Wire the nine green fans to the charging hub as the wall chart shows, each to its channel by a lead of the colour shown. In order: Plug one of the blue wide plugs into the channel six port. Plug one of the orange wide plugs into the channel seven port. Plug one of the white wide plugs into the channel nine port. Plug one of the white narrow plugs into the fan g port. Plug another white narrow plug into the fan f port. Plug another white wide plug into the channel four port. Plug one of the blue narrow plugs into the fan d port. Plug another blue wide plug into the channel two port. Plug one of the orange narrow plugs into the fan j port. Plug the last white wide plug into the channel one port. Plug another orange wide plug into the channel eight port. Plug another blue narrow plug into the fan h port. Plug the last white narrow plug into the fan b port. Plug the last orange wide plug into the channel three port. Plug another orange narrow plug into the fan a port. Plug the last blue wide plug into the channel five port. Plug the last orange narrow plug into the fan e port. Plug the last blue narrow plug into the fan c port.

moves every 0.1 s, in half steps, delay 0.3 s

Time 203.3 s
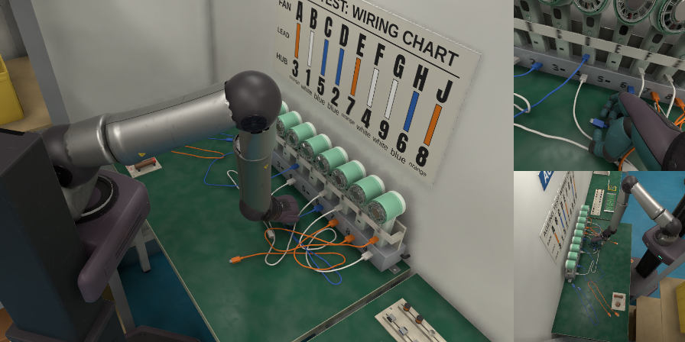C541 R516722465482591538590500543014t517527606i517567607m506543574r490540566l479539559e498592406

R502498496t500505500i500495500
hold
R502500496
Ri500495500
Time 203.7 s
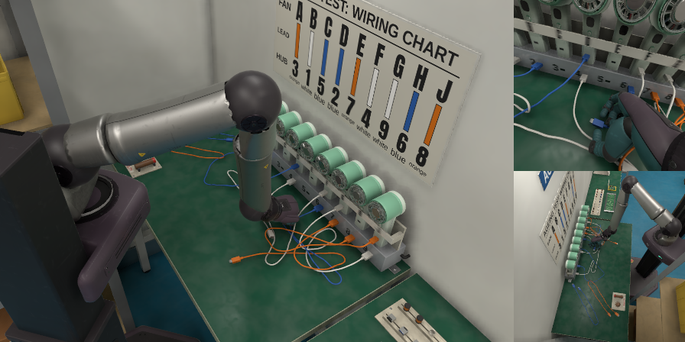C541 R516722465481591538590500543014t517527606i517567607m506543574r490540566l479539559e498592406

Rt500502500
R498500499i501495500
Rt500503500i501495500
Rt500504500i501495500
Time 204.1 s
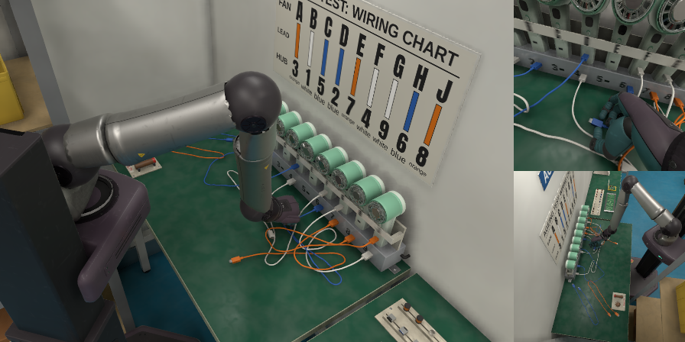C541 R516722465481591538590500543007t517531607i518562608m506543574r490540566l479539559e498592405

Rt500503498i500497498
Rt501510494i502490494m500500497r500501498l500500498
Rt502517491i503485490r500500497
Rt502517491m500500497r500500497l500500497
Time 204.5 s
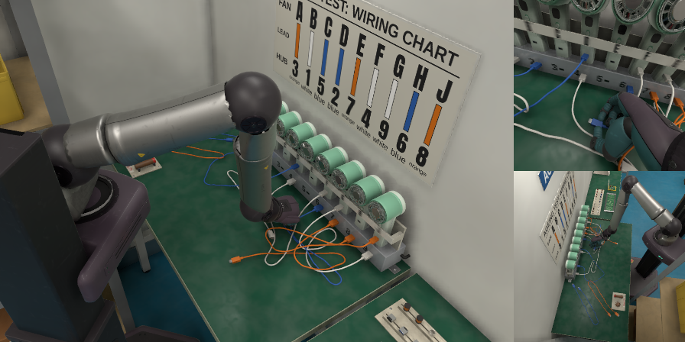C541 R516722465482591538590500543003t518533607i519557609m506543574r490540566l479539559e498592405

Rt501512494i501488493m500500497r500500497
Rt501509496i501491496m500500497r500500497l501501497
Rm500500497r500500497
R498498499i499491495m500500497r500500497l500501498
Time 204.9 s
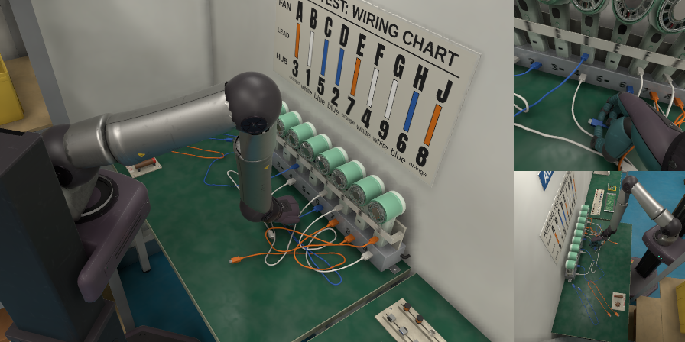C541 R516722465482591538590500543002t518534606i519557608m506543571r490540563l479539557e498592405

R498490499t501511495i501489494m500500497r500500497l500500498
R498476499t502513493i503487492m500500497l500500498
R499452497500502500500t501510495i502490494m500500497r500501498l500501498
R499432493500506500500t501509496
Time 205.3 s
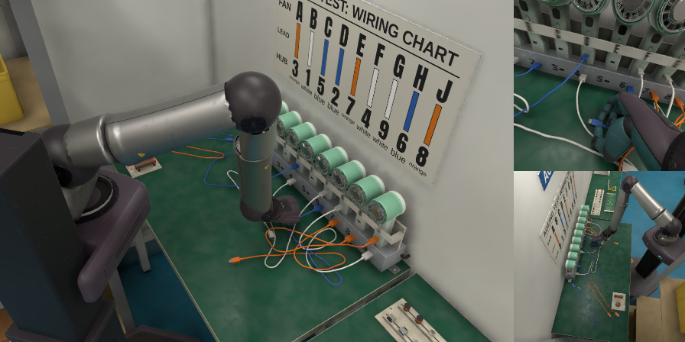C541 R516722465482591538590500543002t517534607i518557609m506543568r490540560l479540554e498592405

R502426473502522501500m500501498l500501499
R508430449502542501500r499501499l500501499
R513442430504558502500
R516452422504566500500t501510495r499501499
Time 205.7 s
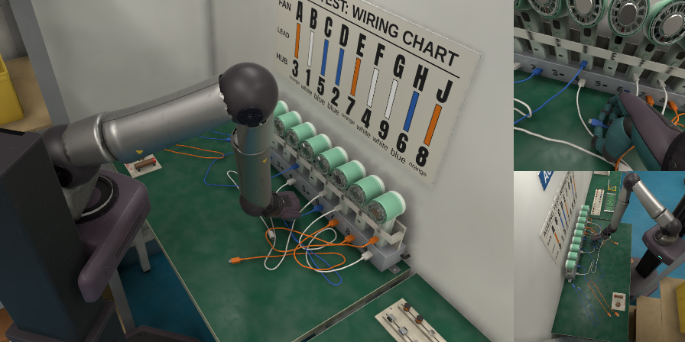C541 R516716464482591538591500542002t517534607i518557609m507543564r490541557l479541552e496587405

R522466420504570500500t501512494i502488493m500501500r500502499
R527476423504572500500t502514493i503486492
R533486425504572500500t502516491i503485490
R536492428503572499500t502517490i504483489
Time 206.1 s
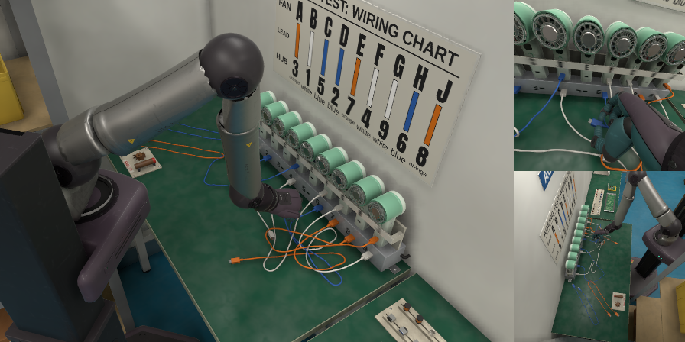C541 R519706455493590543599500516002t517534607i518557609m507544563r490542556l478542551e490575406

R541496430503572499500t502519489i504482487
R542498435503572499500
R547498437503572499500
R550496440503572497500
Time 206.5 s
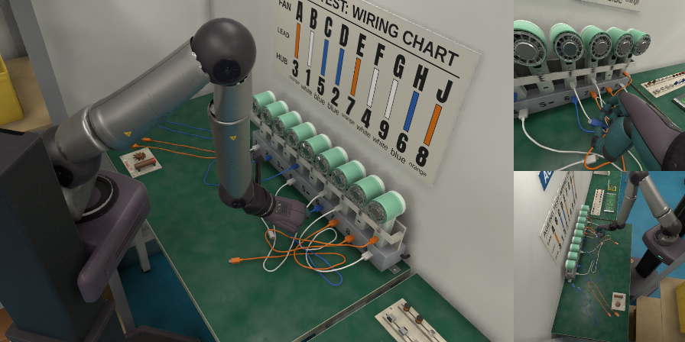C541 R524702443511588545597500476003t517534607i519557609m507545563r490543556l478542551e488572409

R559496451502570496500e497506544
R569498463502566496500
R574500487501550498500
R575502507501534498500
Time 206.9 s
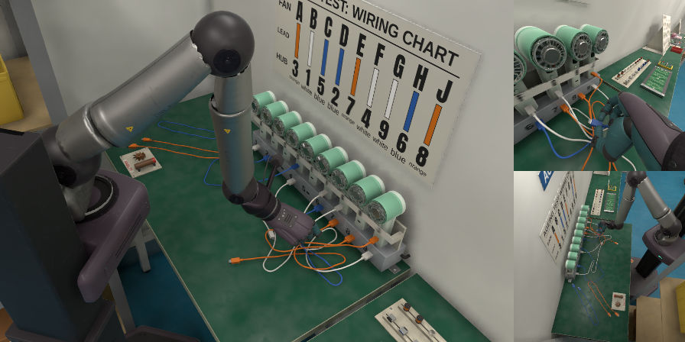C541 R533702432529588539580501440003t517534607i519557609m507545563r490543556l478542551e487572415

R566502523500520500500
R556504527500510500500t502516491i503485490m500500499
R537502521t502511494i502489493r500500499
R519500512t502509495i502490494
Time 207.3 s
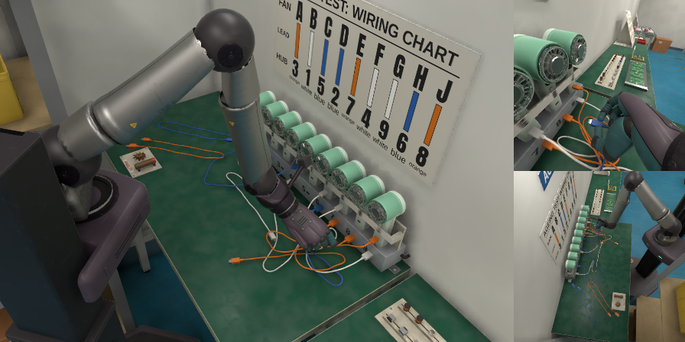C541 R545702428541587529558500418003t517534607i519557609m507545563r490543556l478542551e487574422

hold
hold
hold
R512500507499504497500
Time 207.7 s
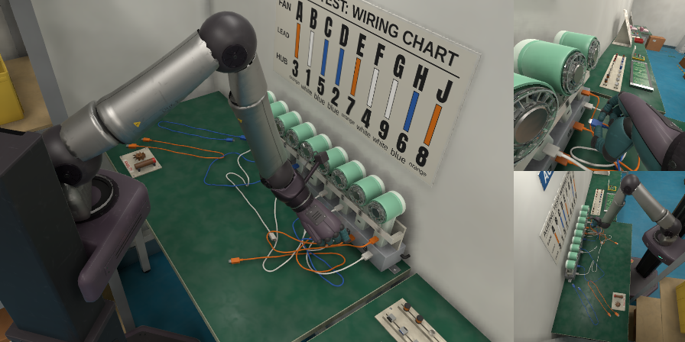C541 R553702431542587527554500416003t518534607i518557609m507545562r490543555l478542551e488576426

R526502517495506496500
R539502527493510495500
R543502528493510495500
R536500523
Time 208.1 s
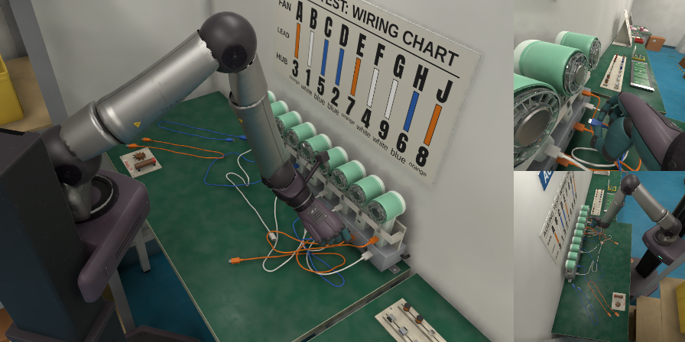C541 R553702432542587527554500416003t518534607i519557609m507545562r490543555l478542551e488577427

R527500518496504498500
R518498509
R510498506
R506496502
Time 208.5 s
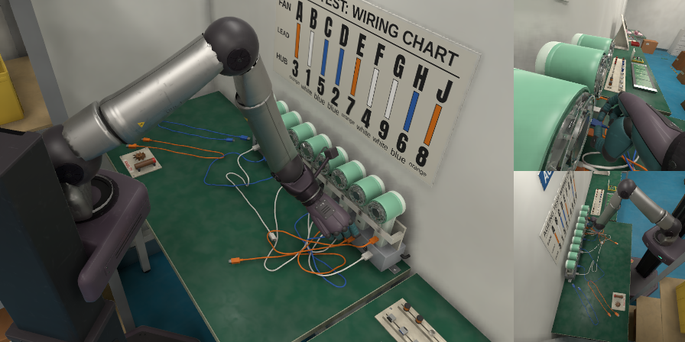C541 R560703436545586522549496413003t518534607i519557609m507545562r490543555l478542551e489581431

R503494503502502501500
R503492503t501511495i501489494m500500501
R503490503503504499500t502513493i502487492
R503490503t503515492i503486491
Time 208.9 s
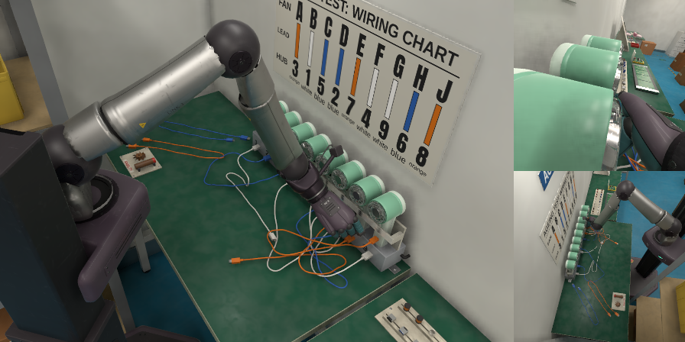C541 R562703437546587520548495413003t518534607i519557609m507545562r490543555l478542551e489582432

R505490504500504500500t503516491i504484489
Rt503518490i504483488
R503494503500502500500t503519489i504482487
Rt504519489
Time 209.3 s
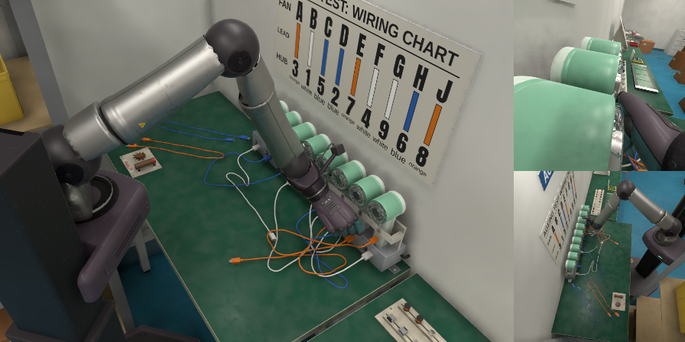C541 R563702437546586520547496412003t517534606i518557609m507545563r490543555l478542551e489582432

hold
hold
R505498504
R507498505
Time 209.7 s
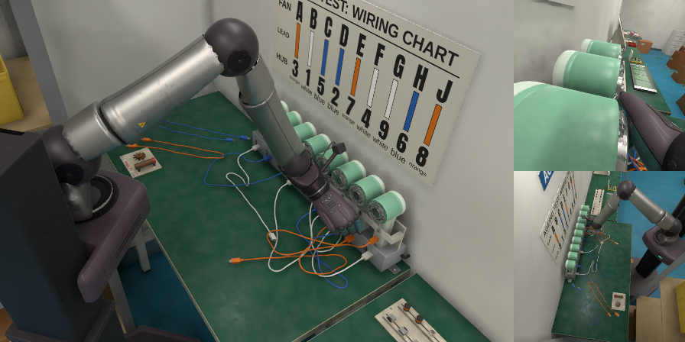C541 R563702437546587519546496411002t516534606i519557609m507545563r490543555l478542551e489582432

R508498507
R510496508
R511496509
R511498509
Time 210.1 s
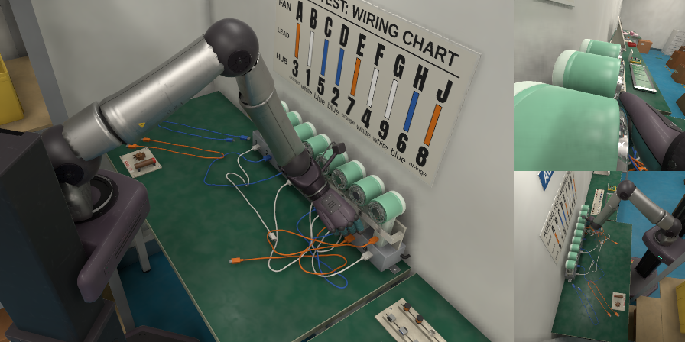C541 R563702437546587519545496411002t516534606i519557609m507545563r490543555l478542551e489582432

R511498511
R511498511
hold
hold
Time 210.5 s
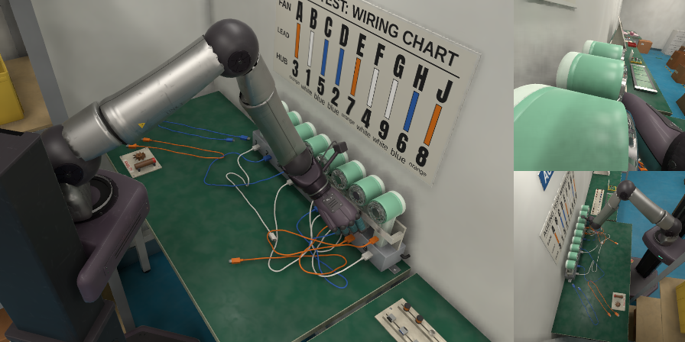C541 R564702438546587519545495411002t515534606i519557609m507545563r490543555l478542551e489582432

hold
hold
R501498503
R497498501
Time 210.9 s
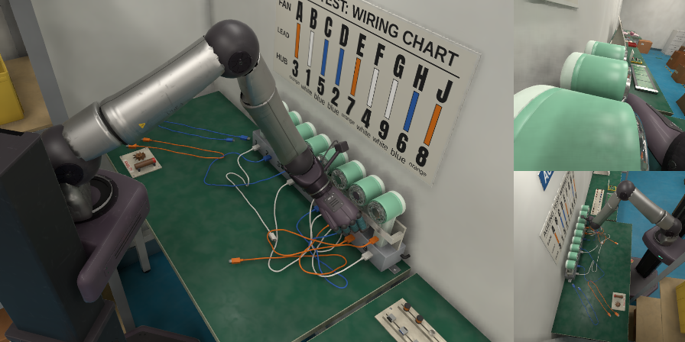C541 R565702438546587519545495411002t515534606i519557609m507545563r490543555l478542551e489582433

R497498503
Rt506519489
R496498505
hold
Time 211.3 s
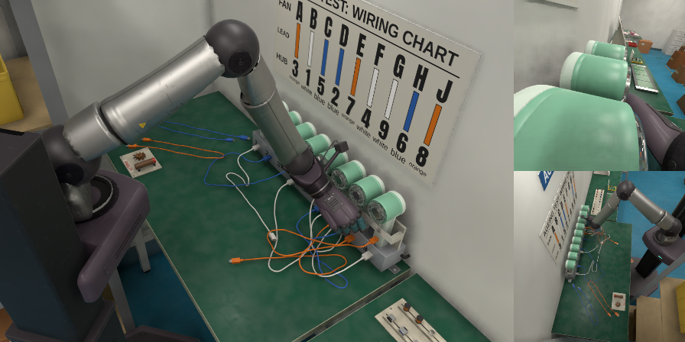C541 R564702438546587519545496411002t515534606i519557609m507545563r490543555l478542551e489582433

hold
hold
R503498499
R503498497
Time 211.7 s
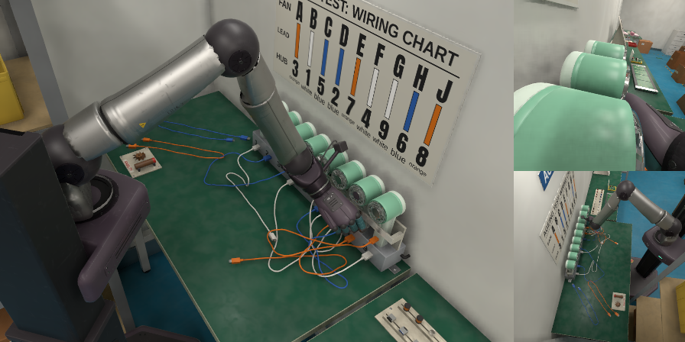C541 R564702439546587519545495411002t517534607i519557609m507545563r490543555l478542551e489582433

hold
R503498497
hold
hold
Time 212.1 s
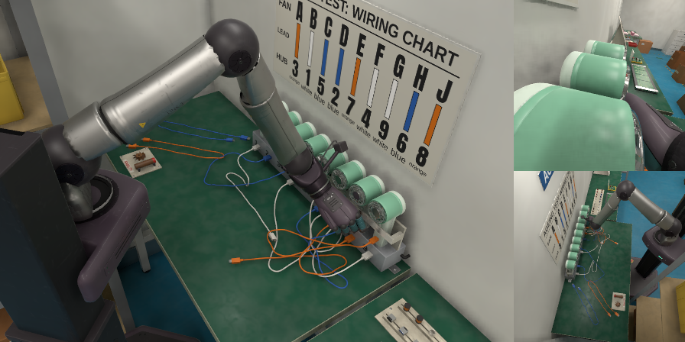C541 R564702438546587519546496411002t517534607i519557609m507545563r490543555l478542551e489582433

hold
R495498496
R487498490
R477498487
R469500481500498500500t503515492i503486491m500500499
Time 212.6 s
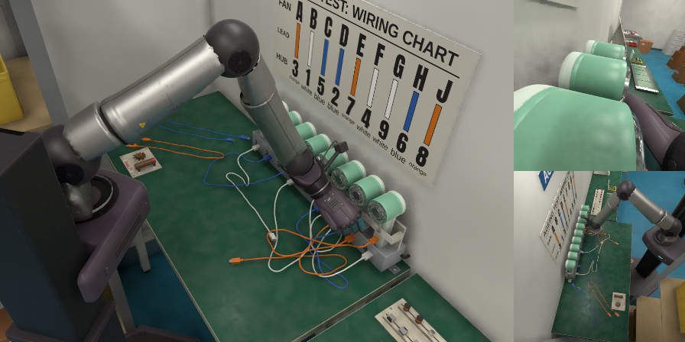C541 R564702438546587519546496411003t517534607i519557609m507545563r490543555l478542551e489582432

R460502475t503510495i502490494
R453506472500496500500i502491495
R452506470500496500500
R457506474500496500500t501509495
